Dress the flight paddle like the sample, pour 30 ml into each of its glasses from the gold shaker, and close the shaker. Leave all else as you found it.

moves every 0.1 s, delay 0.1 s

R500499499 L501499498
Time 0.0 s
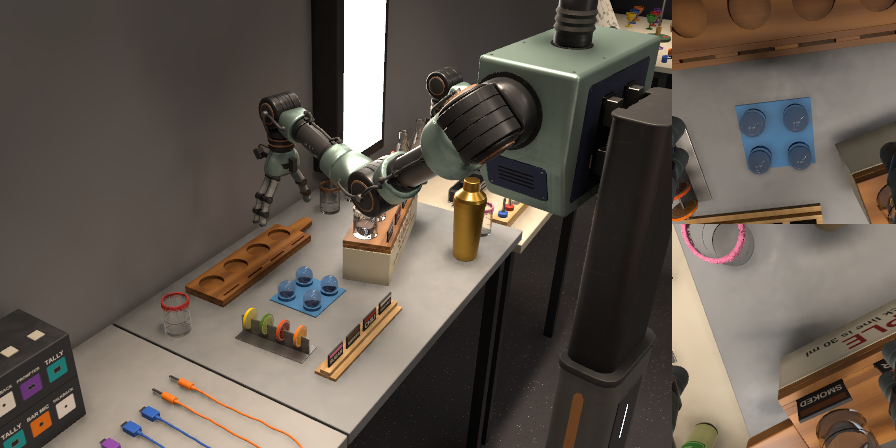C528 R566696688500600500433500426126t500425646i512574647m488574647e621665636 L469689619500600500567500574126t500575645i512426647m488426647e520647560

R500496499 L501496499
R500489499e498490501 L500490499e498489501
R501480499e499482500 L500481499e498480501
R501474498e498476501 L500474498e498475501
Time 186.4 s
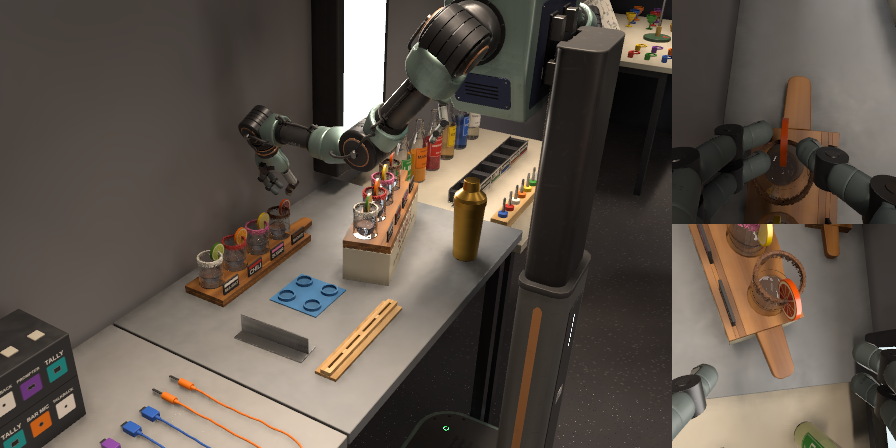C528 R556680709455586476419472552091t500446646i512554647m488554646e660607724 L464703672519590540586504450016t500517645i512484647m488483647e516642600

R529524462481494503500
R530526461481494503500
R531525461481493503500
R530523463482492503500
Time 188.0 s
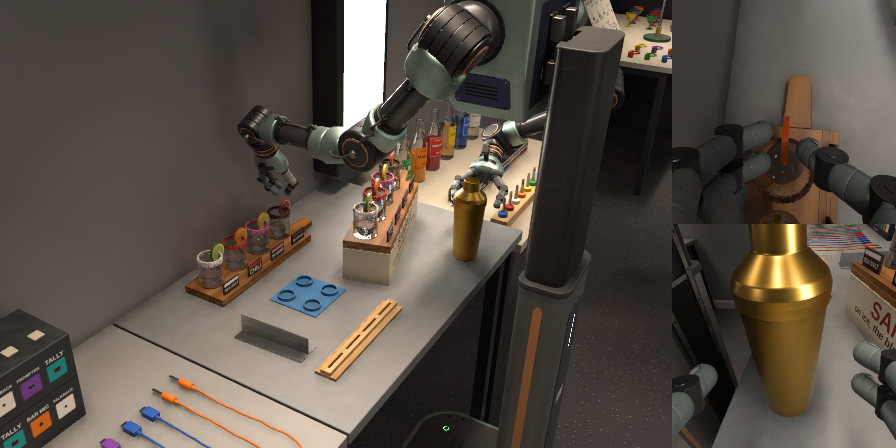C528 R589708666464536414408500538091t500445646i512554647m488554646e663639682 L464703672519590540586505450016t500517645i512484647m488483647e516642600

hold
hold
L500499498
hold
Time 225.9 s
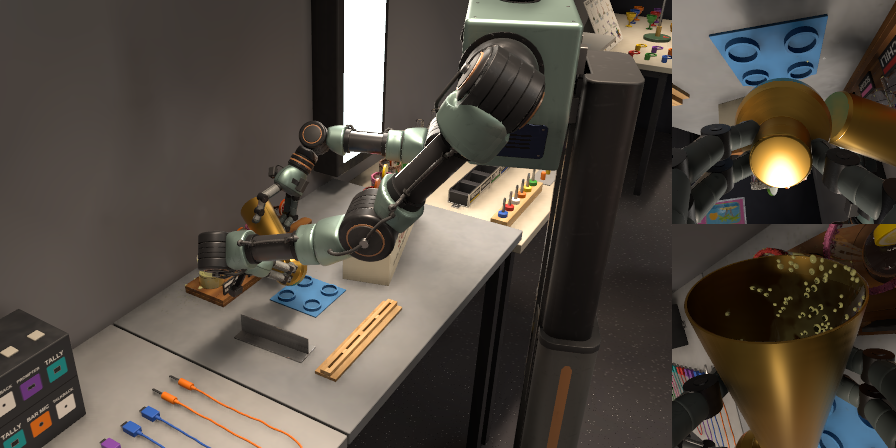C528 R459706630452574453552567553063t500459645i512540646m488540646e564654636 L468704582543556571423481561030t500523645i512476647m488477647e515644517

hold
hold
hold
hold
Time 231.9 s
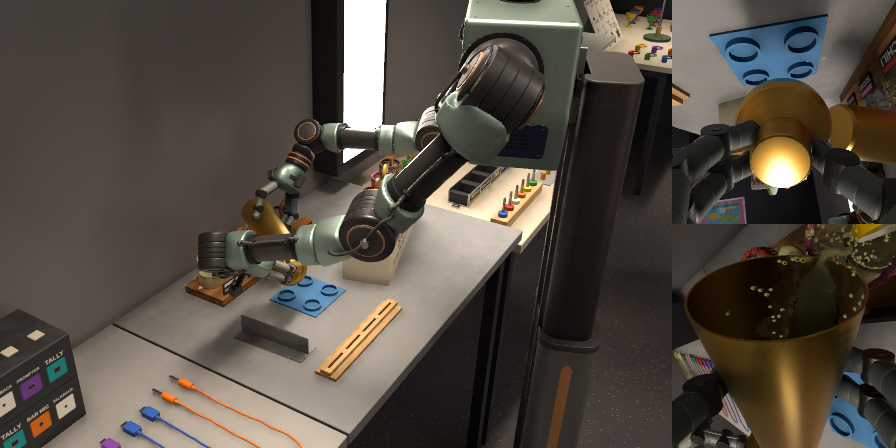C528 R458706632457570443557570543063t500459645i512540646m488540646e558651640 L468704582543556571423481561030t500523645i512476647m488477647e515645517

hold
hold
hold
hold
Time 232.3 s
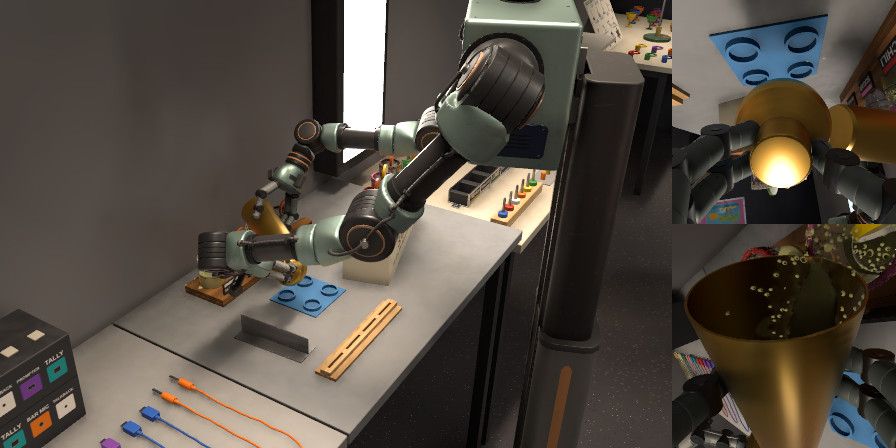C528 R458706632457570443557570543063t500459645i512540646m488540646e558651640 L468704582543556571423481561030t500523645i512476647m488477647e515645517

hold
hold
hold
R502500498503500502500
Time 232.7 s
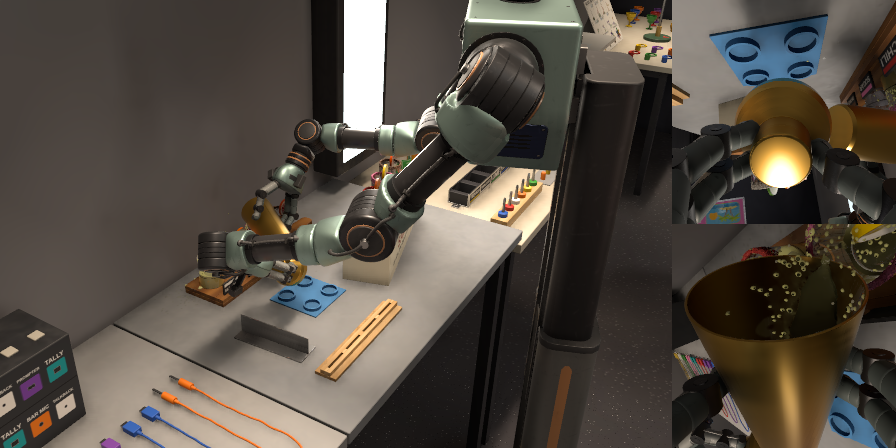C528 R458706632457570443557570543063t500459645i512540646m488540646e558651640 L468704582543556571423481561030t500523645i512476647m488477647e515645517

R502501497506500504500
R503501496509500505500
R503501496510500505500
R503500497507500504500
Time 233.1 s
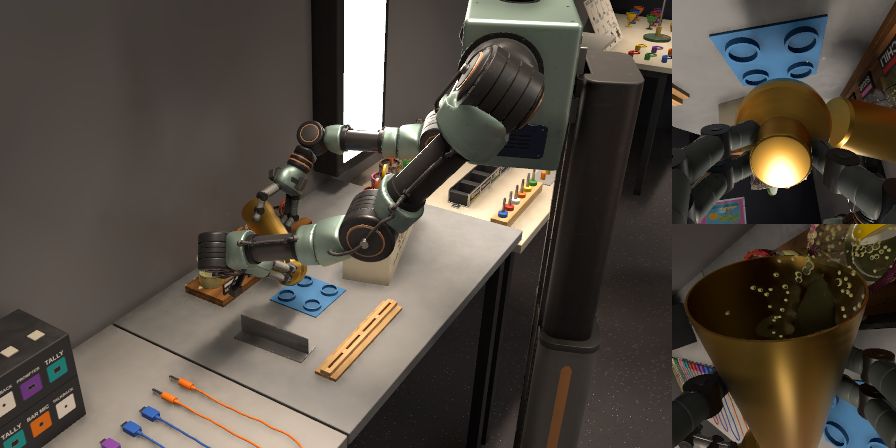C528 R459707632454572449554569548063t500459645i512540646m488540646e561653638 L468704582543556571423481561030t500523645i512476647m488477647e515645517

R502499498
hold
hold
hold
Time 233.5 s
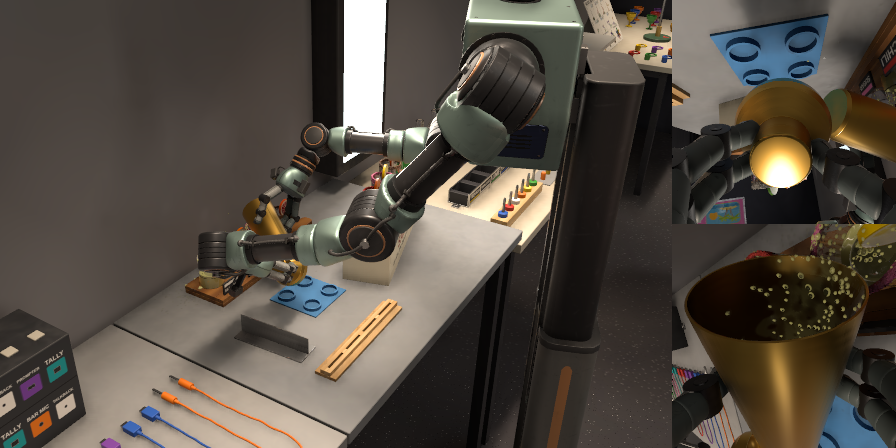C528 R459707631451574453552567553063t500459645i512540646m488540646e564654637 L468704582543556571423481561030t500523645i512476647m488477647e515644517

hold
hold
hold
R504495504501500500500 L502499505499496497500
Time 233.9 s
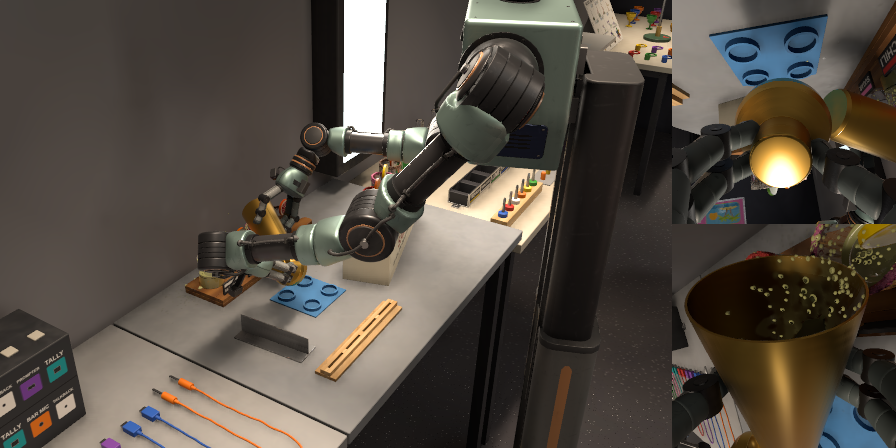C528 R459707631451574453552567553063t500459645i512540646m488540646e564654637 L468704582543556571423481561030t500523645i512476647m488477647e515644517

R508491509 L503499510497493494500
R512491516 L504499512497492493500
R515493522 L503499510497493494500
R518495526499500500500 L503499506499495496500
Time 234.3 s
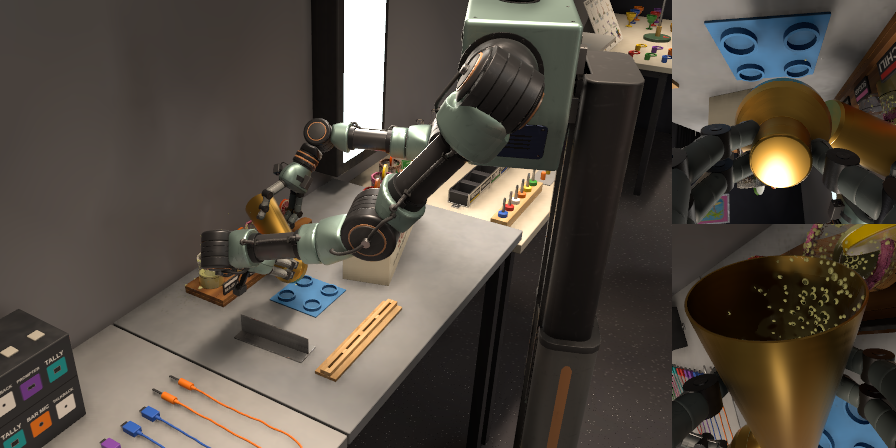C528 R462705636451574454552567553063t500459645i512540646m488540646e568653642 L469705586540555573416490554030t500523645i512476647m488477647e516645519

R518497527498500499500
R516499525498500499500 L501499499500500500500
R513501519497500499500
R509503513497500499500
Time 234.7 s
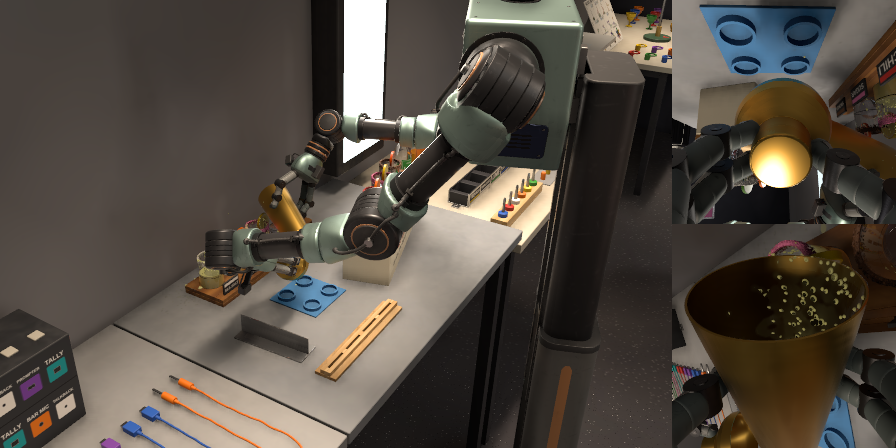C528 R469705647452574452552568552063t500459645i512540646m488540646e572650651 L469705587540555573415492552030t500523645i512476647m488477647e516645519

R506503509497500498500
R503501504
R502499500
hold
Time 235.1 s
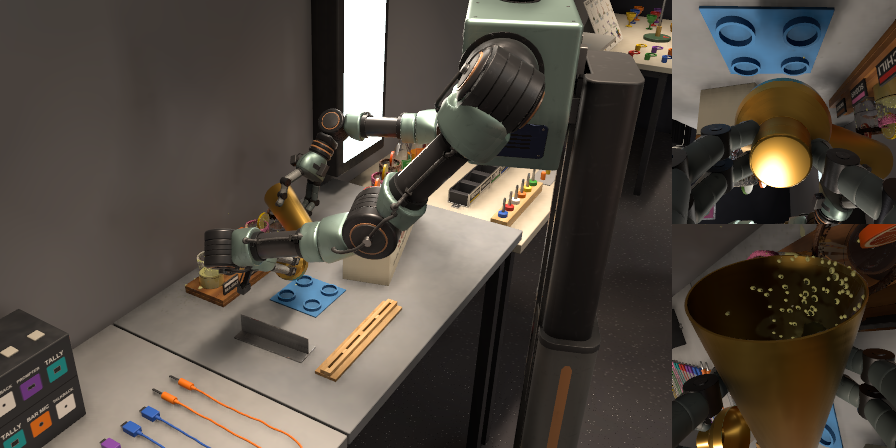C528 R471706651454573450554568549063t500459645i512540646m488540646e572649652 L469705587540555573415492552030t500523645i512476647m488477647e516645519

hold
hold
hold
hold
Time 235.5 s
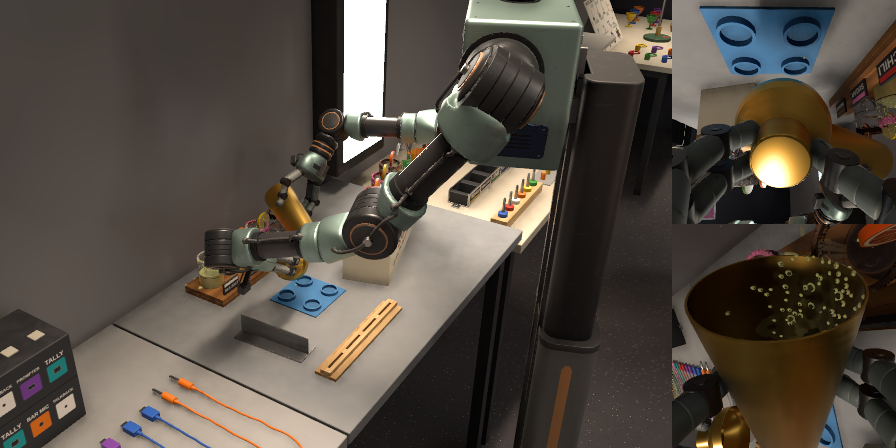C528 R471706651454573450554568549063t500459645i512540646m488540646e572649652 L469705587540555573415492552030t500523645i512476647m488477647e516645519

hold
hold
hold
hold
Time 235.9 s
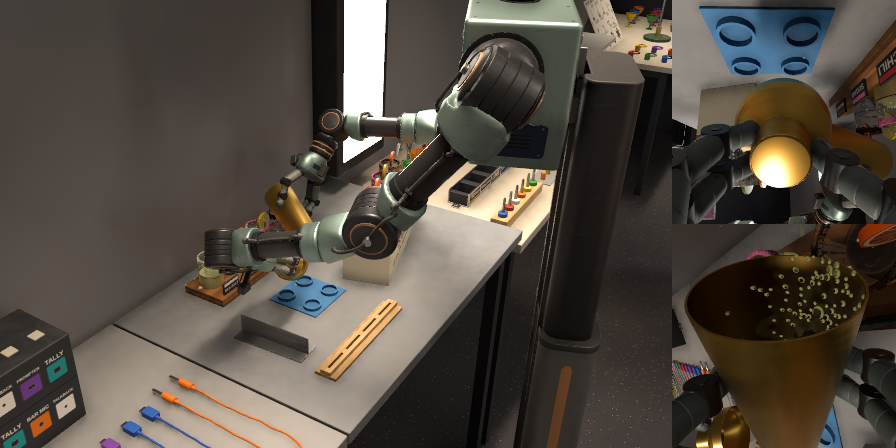C528 R471706651454573450554568549063t500459645i512540646m488540646e572649652 L469705587540555573415492552030t500523645i512476647m488477647e516645519

hold
hold
hold
R501499499499501500500
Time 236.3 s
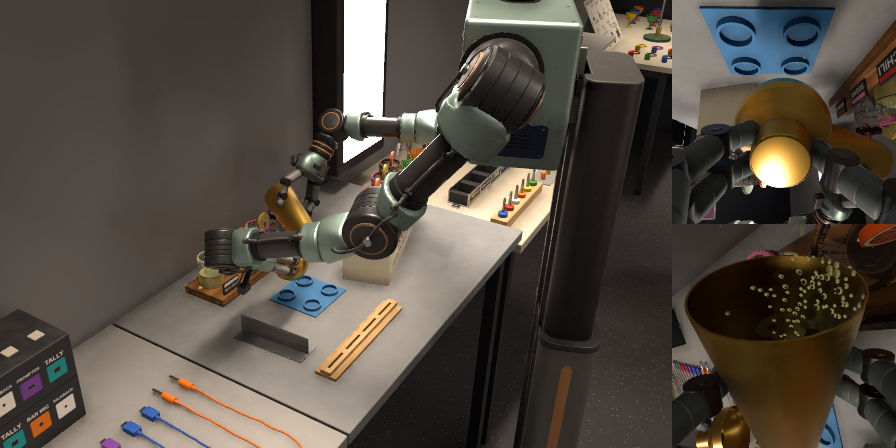C528 R471706651454573450554568549063t500459645i512540646m488540646e572649652 L469705587540555573415492552030t500523645i512476647m488477647e516645519

hold
R501500499498501500500
R501499499498500499500
R500498499497500499500
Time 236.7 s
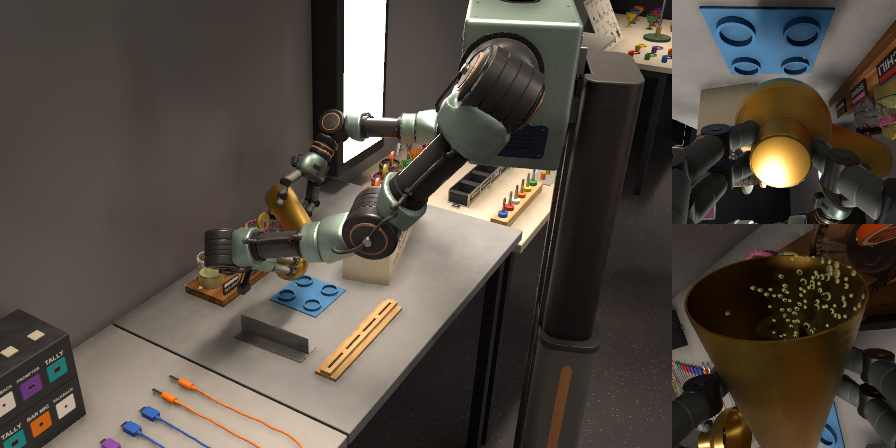C528 R471707651453572449555569547063t500459645i512540646m488540646e571649652 L469705587540555573415492552030t500523645i512476647m488477647e516645519

R500498500497500498500
R501498500496500498500
R500496500496500498500
R500496500497500498500
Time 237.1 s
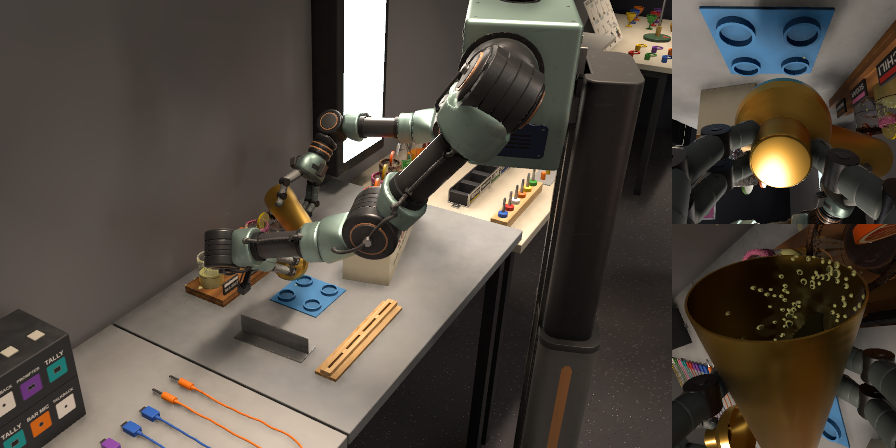C528 R471707651455571445556570544063t500459645i512540646m488540646e569648653 L469705587540555573415492552030t500523645i512476647m488477647e516645519

R500496500497500499500
R501497500498500499500
R501496500498500499500
hold
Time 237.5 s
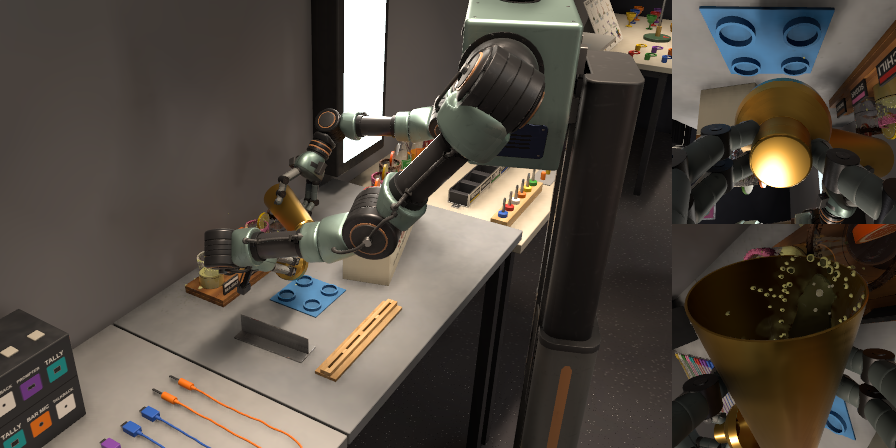C528 R470706652456570443558570542063t500459645i512540646m488540646e567648653 L469705587540555573415492552030t500523645i512476647m488477647e516645519

hold
hold
hold
hold
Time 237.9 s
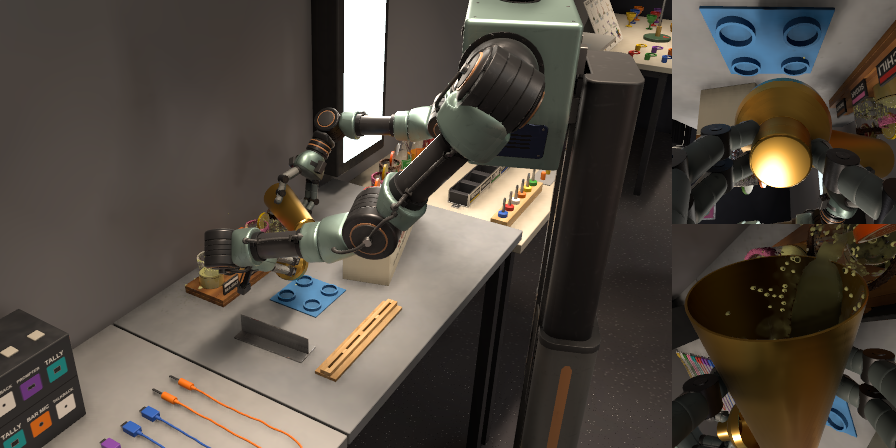C528 R470705652457569442558570541063t500459645i512540646m488540646e567647654 L469705587540555573415492552030t500523645i512476647m488477647e516645519

R501498499499500500500
hold
hold
R501498499500500499500
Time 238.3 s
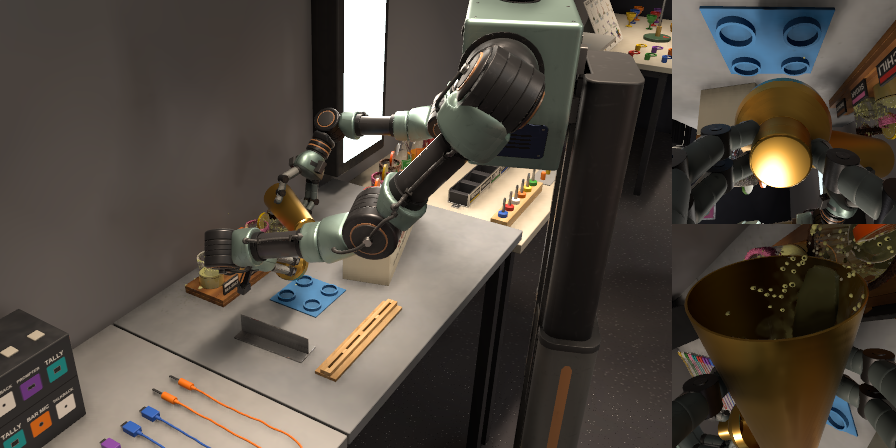C528 R470705652457569442558571540063t500459645i512540646m488540646e567647654 L469705587540555573415492552030t500523645i512476647m488477647e516645519

hold
hold
hold
R501498498499500500500
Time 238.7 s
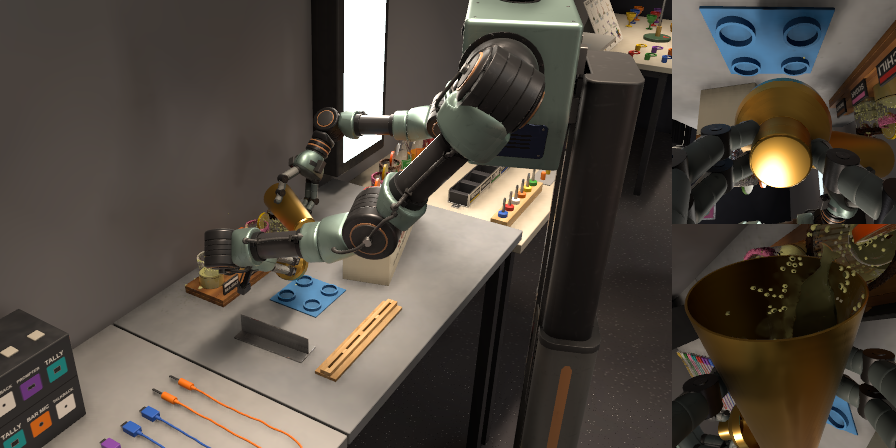C528 R470705652457569442559570540063t500459645i512540646m488540646e566647654 L469705587540555573415492552030t500523645i512476647m488477647e516645519

hold
R501497499
hold
hold
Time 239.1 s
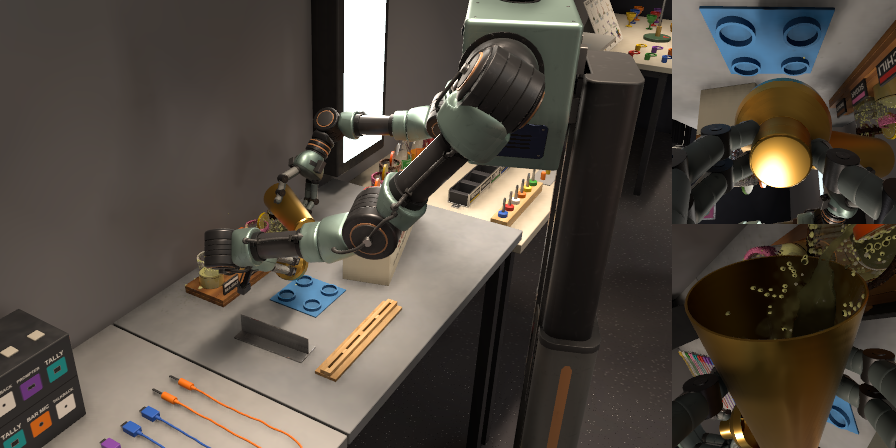C528 R470705652457569441559571539063t500459645i512540646m488540646e566647654 L469705587540555573415492552030t500523645i512476647m488477647e516645519

hold
hold
hold
hold
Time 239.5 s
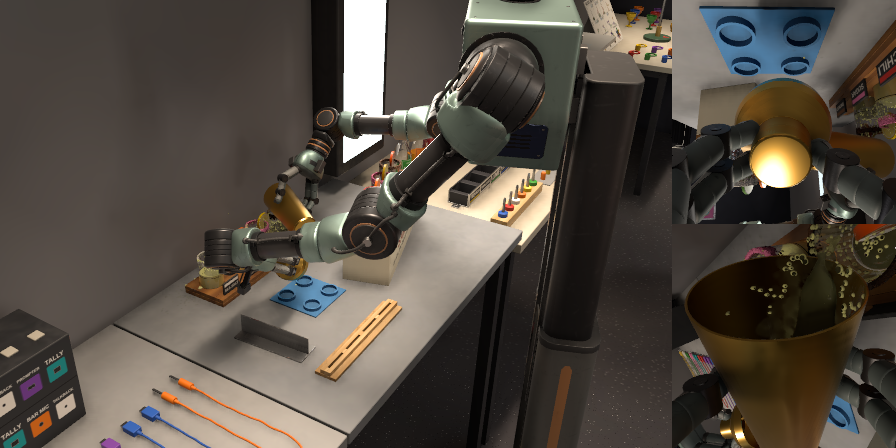C528 R470705652457569441559571540063t500459645i512540646m488540646e566647654 L469705587540555573415492552030t500523645i512476647m488477647e516645519

hold
hold
hold
hold
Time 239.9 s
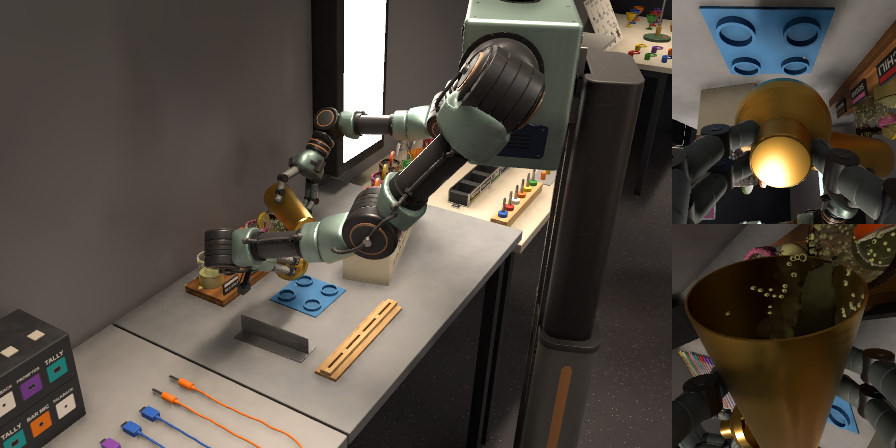C528 R470705652457569441559571540063t500459645i512540646m488540646e566647654 L469705587540555573415492552030t500523645i512476647m488477647e516645519

R502500498503500502500
R503502496507500503500
R503502495509500505500
R503501495510500506500
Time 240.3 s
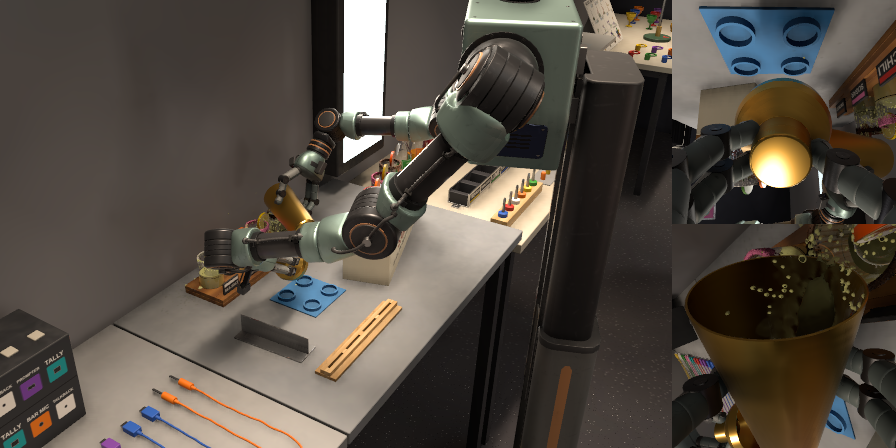C528 R470706651456570444557570543063t500459645i512540646m488540646e568648653 L469705587540555573415492552030t500523645i512476647m488477647e516645519

R502500497507500504500
hold
R501498499
hold
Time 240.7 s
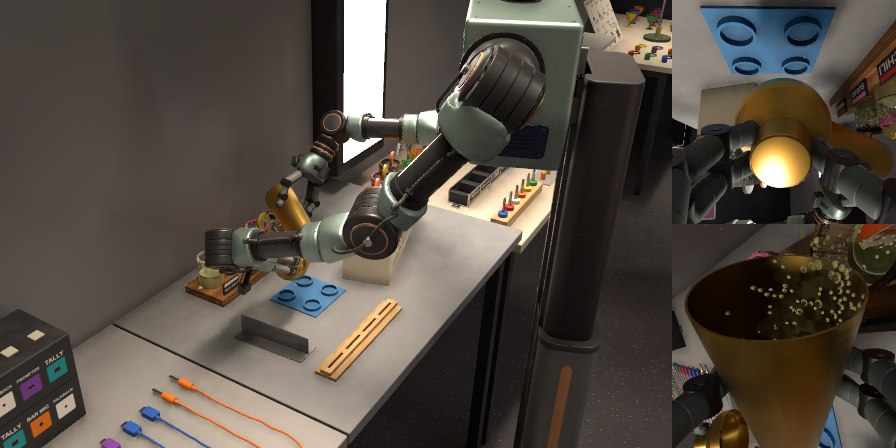C528 R471707651452573451553568550063t500459645i512540646m488540646e573649652 L469705587540555573415492552030t500523645i512476647m488477647e516645519

hold
hold
hold
hold
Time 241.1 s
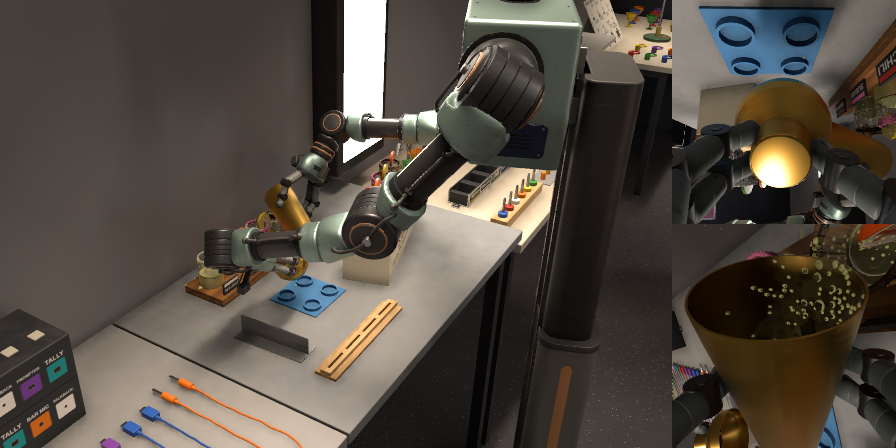C528 R471707651452573451553568550063t500459645i512540646m488540646e573649652 L469705587540555573415492552030t500523645i512476647m488477647e516645519

hold
hold
hold
hold
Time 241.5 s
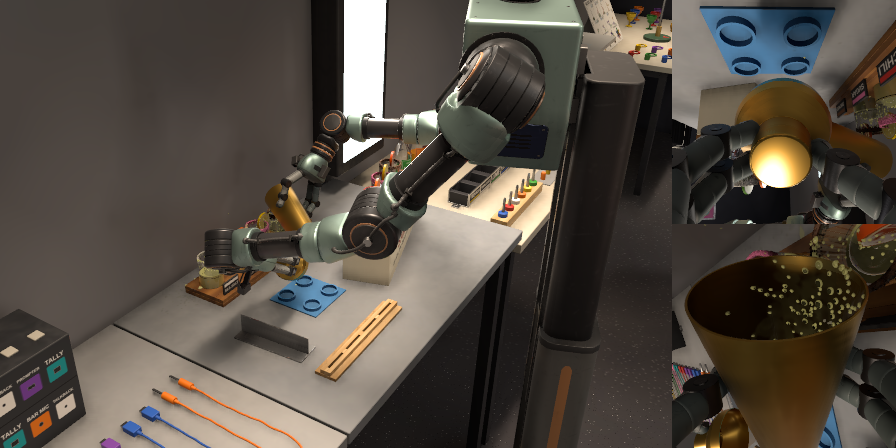C528 R471707651452573451553568550063t500459645i512540646m488540646e573649652 L469705587540555573415492552030t500523645i512476647m488477647e516645519

hold
hold
hold
hold
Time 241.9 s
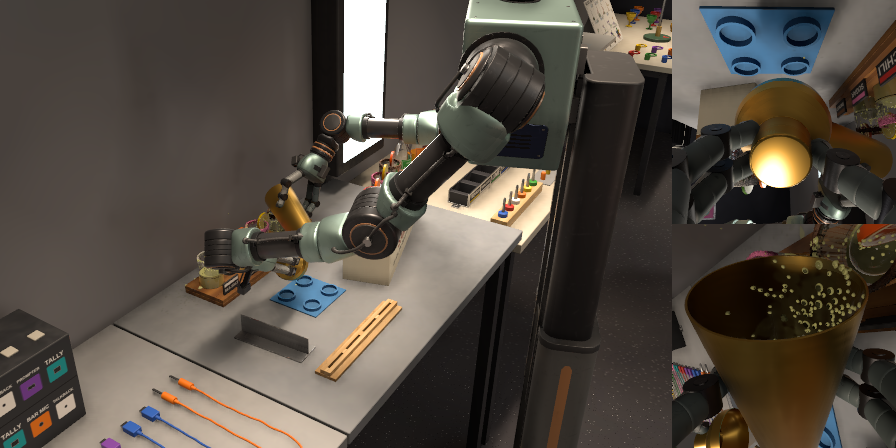C528 R471707651452573451553568550063t500459645i512540646m488540646e573649652 L469705587540555573415492552030t500523645i512476647m488477647e516645519

hold
hold
hold
hold
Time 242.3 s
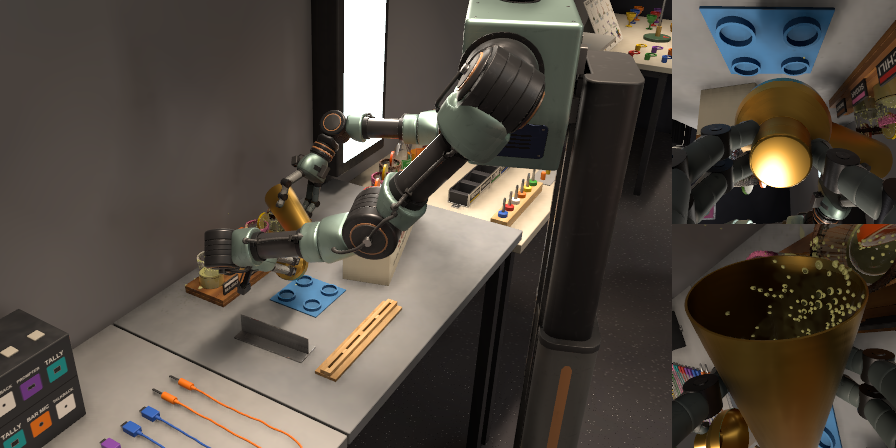C528 R471707651452573451553568550063t500459645i512540646m488540646e573649652 L469705587540555573415492552030t500523645i512476647m488477647e516645519

hold
hold
hold
hold
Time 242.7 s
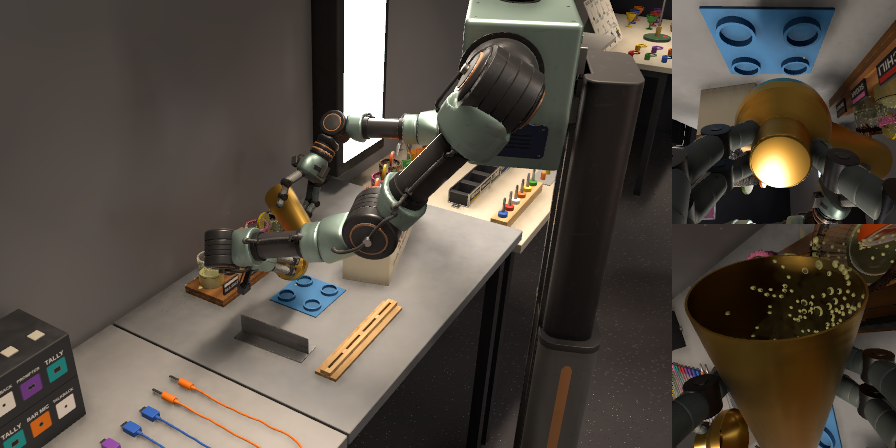C528 R471707651452573451553568550063t500459645i512540646m488540646e573649652 L469705587540555573415492552030t500523645i512476647m488477647e516645519

hold
hold
hold
hold
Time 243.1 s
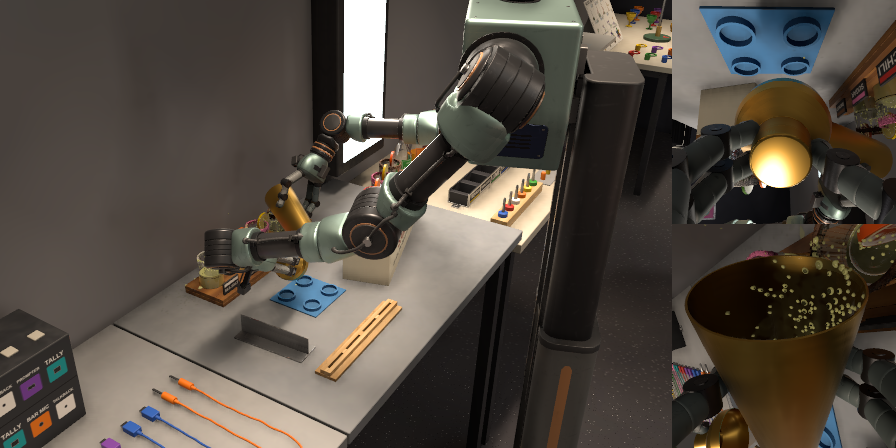C528 R471707651452573451553568550063t500459645i512540646m488540646e573649652 L469705587540555573415492552030t500523645i512476647m488477647e516645519

hold
hold
hold
hold
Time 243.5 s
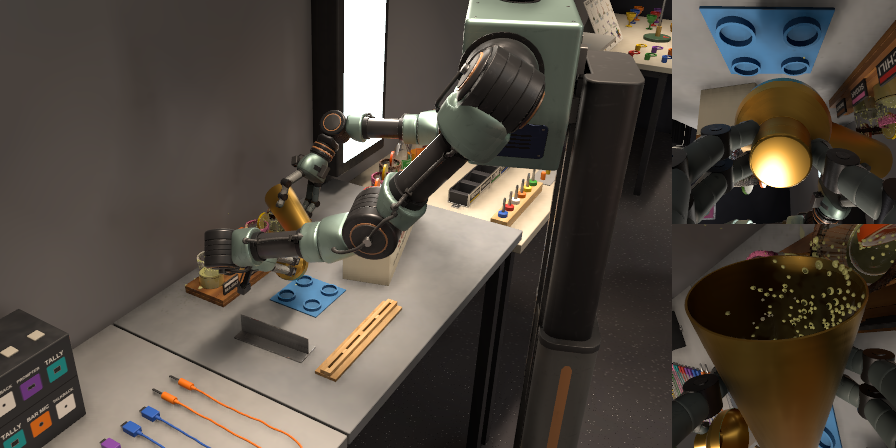C528 R471707651452573451553568550063t500459645i512540646m488540646e573649652 L469705587540555573415492552030t500523645i512476647m488477647e516645519

hold
hold
hold
hold
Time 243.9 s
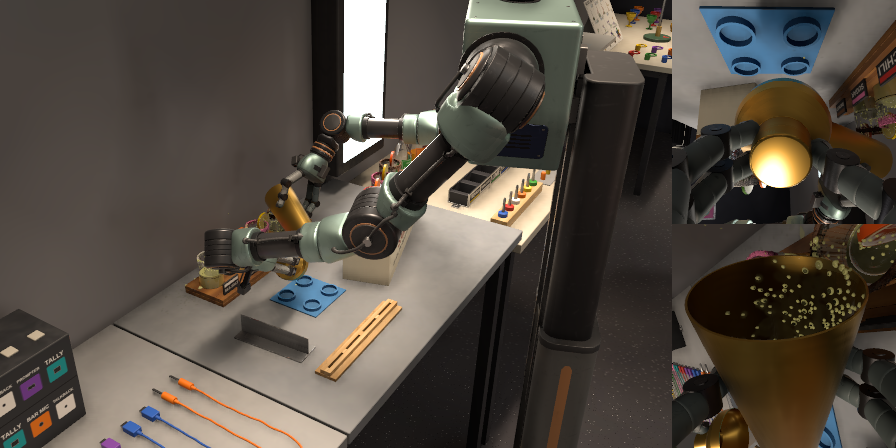C528 R471707651452573451553568550063t500459645i512540646m488540646e573649652 L469705587540555573415492552030t500523645i512476647m488477647e516645519

hold
hold
hold
hold
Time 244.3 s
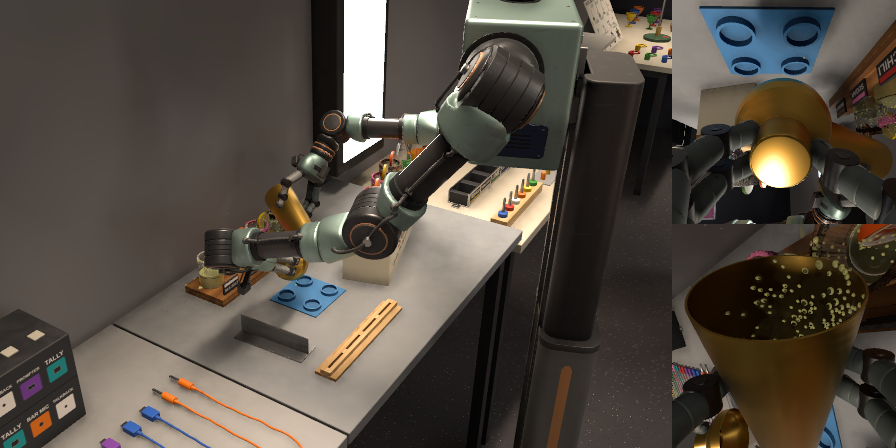C528 R471707651452573451553568550063t500459645i512540646m488540646e573649652 L469705587540555573415492552030t500523645i512476647m488477647e516645519

hold
hold
hold
hold
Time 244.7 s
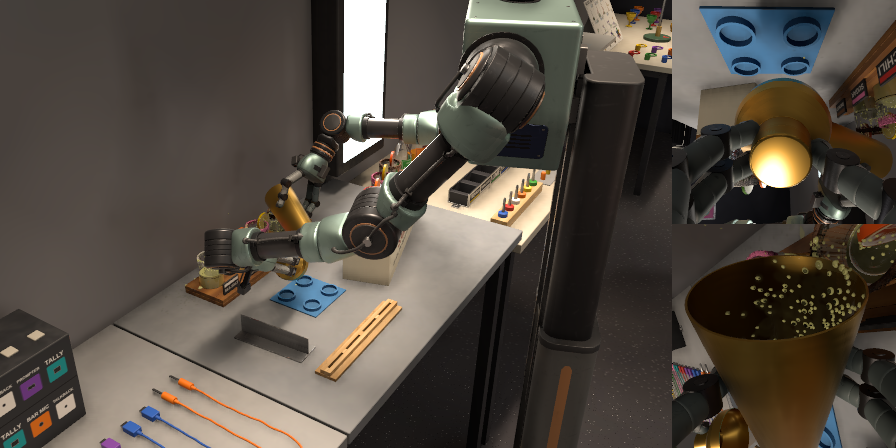C528 R471707651452573451553568550063t500459645i512540646m488540646e573649652 L469705587540555573415492552030t500523645i512476647m488477647e516645519

hold
hold
hold
hold
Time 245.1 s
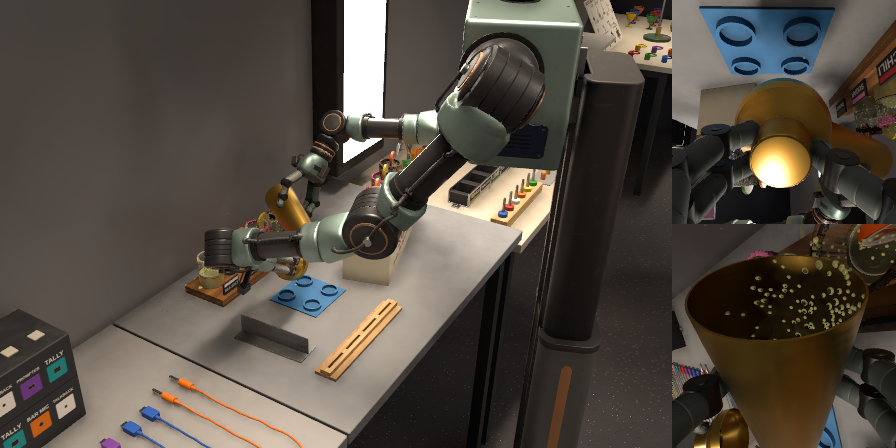C528 R471707651452573451553568550063t500459645i512540646m488540646e573649652 L469705587540555573415492552030t500523645i512476647m488477647e516645519

hold
hold
hold
hold
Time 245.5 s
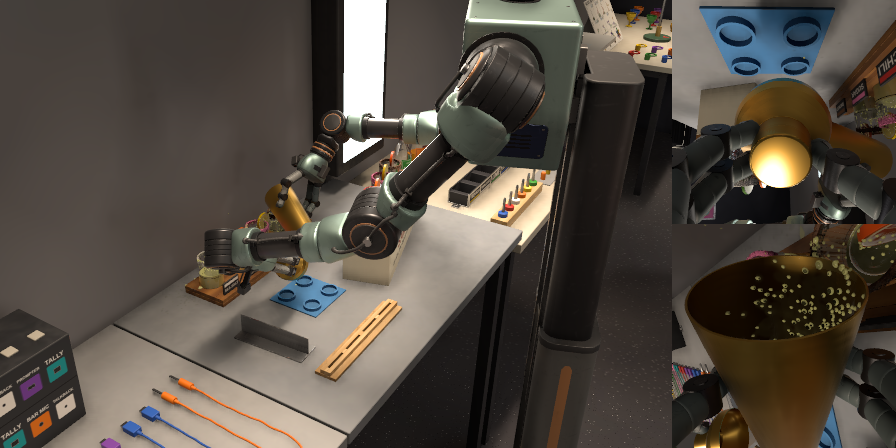C528 R471707651452573451553568550063t500459645i512540646m488540646e573649652 L469705587540555573415492552030t500523645i512476647m488477647e516645519

hold
hold
hold
hold
